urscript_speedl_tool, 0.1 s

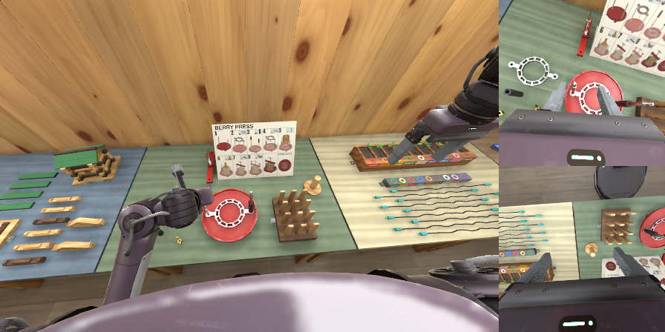R 406 304 267, 0 100 0, -99 0 -10, 110. L -171 506 277, -10 79 60, 97 -6 24, 55. Base. Camera 777, 0 79 62, 100 0 0

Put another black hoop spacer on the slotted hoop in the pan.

speedl(in_tool([-0.003, -0.002, 0.001, 0.00, 0.00, 0.00]), a=5) # right
rq_move(0) # right
speedl(in_tool([-0.033, -0.235, 0.083, 0.47, -0.09, -0.45]), a=5) # left
rq_move(128) # left
set_base([0.000, 0.000, 0.00])
